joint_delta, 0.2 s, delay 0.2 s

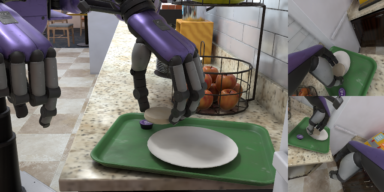R joints 100 48 -88 117 61 -79 69, 768 -255 122, 0 0 -100, 100 4 0, 33, tips 26 41 218, 26 124 220, 11 76 130, -17 70 116, -37 68 105. L joints 87 10 -72 75 47 -86 59, 933 -1 97, -2 1 -100, -100 2 2, 74, tips 26 -32 218, 37 -132 219, 7 -132 219, -22 -127 213, -48 -131 191. Torso joints 397. Camera 1374 -618 382, -59 74 -32, 78 63 1

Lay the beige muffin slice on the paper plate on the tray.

R500500500500501500499500t500500500i500500500m500500499r500500499l501500500 L506428486337441526554485t500497500i500502500m500500500r500500500l500500500
